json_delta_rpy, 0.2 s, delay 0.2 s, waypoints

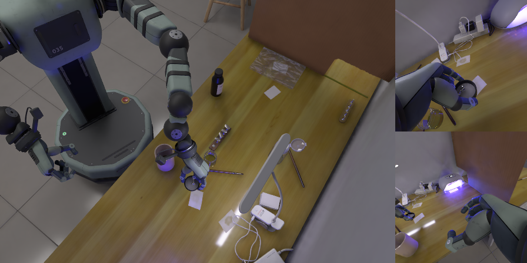R 512 -166 214, 35 73 -59, 85 -51 -12, 29, tips 13 7 94, 14 61 92, 5 37 63, -9 33 56. L 697 82 69, 12 -33 -94, -88 -47 5, 29, tips 14 -10 104, 12 -65 105, 5 -38 54, -8 -36 48. Camera 942 -115 985, -37 31 -88, 60 80 3

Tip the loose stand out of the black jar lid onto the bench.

{"right": {"position": {"x": 9.5, "y": -9.8, "z": -8.6}, "rotation": {"roll": -9.5, "pitch": -2.6, "yaw": 10.1}, "grip": 0.20, "thumb": {"thumb_x": 0.2, "thumb_y": 9.4, "thumb_z": -3.6}, "index": {"index_x": -0.3, "index_y": -3.6, "index_z": 0.1}, "middle": {"middle_x": 0.0, "middle_y": 0.0, "middle_z": -0.1}, "ring": {"ring_x": 0.0, "ring_y": 0.0, "ring_z": -0.1}}, "left": {"position": {"x": -19.0, "y": -60.0, "z": 7.3}, "rotation": {"roll": 4.0, "pitch": 7.3, "yaw": -14.9}, "grip": 0.18, "thumb": {"thumb_x": -0.5, "thumb_y": -6.8, "thumb_z": -0.9}, "index": {"index_x": 0.6, "index_y": 7.0, "index_z": -0.7}, "middle": {"middle_x": 0.0, "middle_y": -0.1, "middle_z": 0.0}, "ring": {"ring_x": 0.0, "ring_y": 0.9, "ring_z": -0.1}}}
